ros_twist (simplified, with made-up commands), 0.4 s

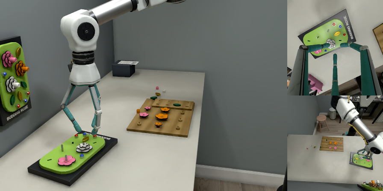R 605 -31 875, 1 0 -100, -91 -42 -1, 42, tips 0 -28 199, 24 13 199, -23 14 199. Base. Camera 243 655 1260, 25 -90 -35, -96 -27 -1

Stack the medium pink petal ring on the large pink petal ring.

twist: {linear: {x: -0.072, y: -0.227, z: -0.008}, angular: {x: 0.00, y: 0.00, z: -0.09}}
gripper: {position: 0.044}
thumb: {thumb_x: 0.000, thumb_y: -0.001, thumb_z: 0.001}
index: {index_x: 0.000, index_y: 0.002, index_z: 0.001}
middle: {middle_x: 0.000, middle_y: 0.002, middle_z: 0.001}
cmd_vel: {linear: {x: 0.000, y: 0.000}, angular: {z: 0.000}}
